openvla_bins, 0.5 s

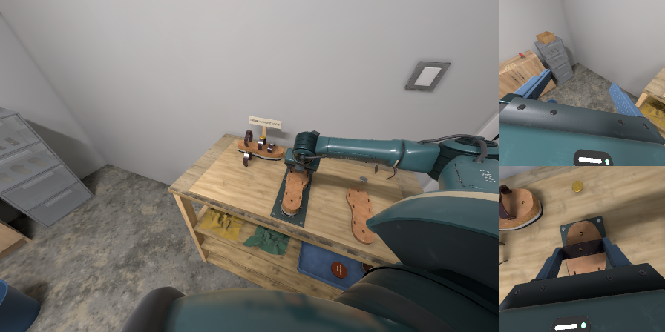R 201 9 661, 20 33 92, 93 24 -29, 74. L -536 25 111, -51 -30 81, 84 5 54, 110. Base. Head -26 40. Camera 1325, 0 -77 -64

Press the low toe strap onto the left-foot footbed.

130 134 132 132 128 126 148 128 128 128 128 128 128 255 128 128 128 128 128
